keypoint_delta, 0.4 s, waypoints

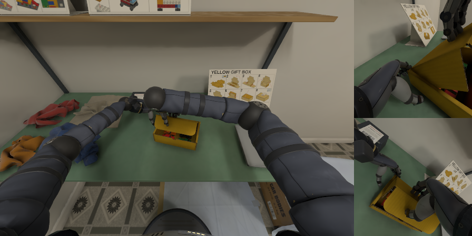R -38 413 397, 9 100 -2, 24 0 97, 46, tips 15 15 124, 21 76 125, 4 77 125, -12 71 121, -27 74 109. L -100 534 496, 45 86 -26, -69 14 -71, 75, tips 15 -2 125, 21 -91 125, 4 -92 126, -13 -93 122, -27 -91 108. Base. Head 0 46. Camera 575, 0 72 70, 100 0 0

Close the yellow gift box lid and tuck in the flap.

R495532481513504552505488522t502507499i500498500m500499500r500500500l500500500 L502502496503499502496500496t500500500i500500500m500500500r500501500l499497499 B500500500
